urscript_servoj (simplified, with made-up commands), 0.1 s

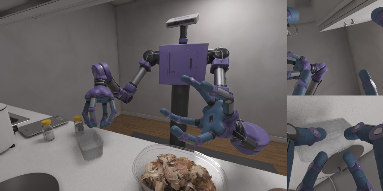R joints 26 25 102 76 -117 37, 688 -342 105, 51 20 -84, 83 14 54, 50, tips 0 -35 179, 35 0 179, 0 35 179, -35 0 179. L joints 38 -2 58 -84 81 -75, 776 17 264, 31 -81 50, 53 58 61, 159, tips 0 89 179, 89 0 179, 0 -90 179, -90 0 179. Camera 1155 16 380, -93 -28 -25, -29 96 -1
right: servoj([0.4581, 0.4423, 1.7843, 1.3286, -2.0376, 0.6536])
right: rq_move(189)
right: set_thumb([0.000, -0.035, 0.179])
right: set_index([0.035, 0.000, 0.179])
right: set_middle([0.000, 0.035, 0.179])
right: set_ring([-0.035, 0.000, 0.179])
left: servoj([0.6597, -0.0421, 1.0039, -1.4744, 1.4067, -1.3049])
left: rq_move(47)
left: set_thumb([0.000, 0.089, 0.179])
left: set_index([0.089, 0.000, 0.179])
left: set_middle([0.000, -0.090, 0.179])
left: set_ring([-0.090, 0.000, 0.179])

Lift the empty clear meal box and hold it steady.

right: servoj([0.4371, 0.4106, 1.7296, 1.2493, -1.9479, 0.5589])
right: rq_move(199)
right: set_thumb([0.000, -0.031, 0.179])
right: set_index([0.031, 0.000, 0.179])
right: set_middle([0.000, 0.031, 0.179])
right: set_ring([-0.031, 0.000, 0.178])
left: set_middle([0.000, -0.089, 0.179])
left: set_ring([-0.089, 0.000, 0.179])
